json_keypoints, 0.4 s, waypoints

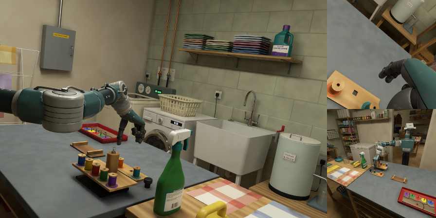R 658 -264 146, 0 -2 -100, 100 -3 0, 82, tips 15 -2 125, 24 95 126, 6 95 125, -10 40 66, -21 39 60. Base. Camera -59 -1075 454, 73 67 -15, 68 -72 15
{"arm": {"points": [657.4, -261.9, 266.5, 606.7, -262.5, 146.4, 708.5, -265.2, 146.6], "thumb": [15.1, -1.9, 124.7], "index": [23.9, 94.7, 125.7], "middle": [6.2, 95.0, 125.4], "ring": [-9.5, 39.8, 66.3], "little": [-21.1, 38.8, 59.7]}, "base": [0.0, 0.0, 0.000]}

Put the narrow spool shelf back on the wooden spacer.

{"arm": {"points": [686.8, -252.4, 191.0, 636.9, -253.7, 70.6, 738.5, -256.5, 71.4], "thumb": [15.2, -1.3, 124.7], "index": [23.9, 94.3, 125.7], "middle": [6.1, 94.4, 125.4], "ring": [-9.6, 39.7, 66.3], "little": [-21.3, 39.3, 59.3]}, "base": [0.0, 0.1, 0.000]}
